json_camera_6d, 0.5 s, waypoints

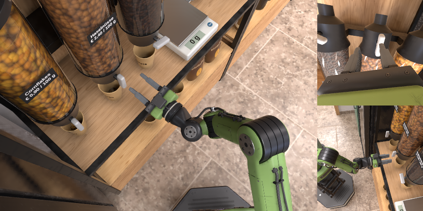R -62 -68 884, -75 -62 24, -62 78 6, 45. Camera 1942, -1 -35 -94
{"arm": {"position": [-0.062, -0.068, 0.884], "rotation": [0.228, 0.103, 0.968, -0.623, 0.780, 0.064], "gripper": 0.045}}

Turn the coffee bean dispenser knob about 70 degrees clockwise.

{"arm": {"position": [0.017, -0.140, 0.910], "rotation": [0.458, -0.230, 0.859, -0.473, 0.755, 0.454], "gripper": 0.045}}
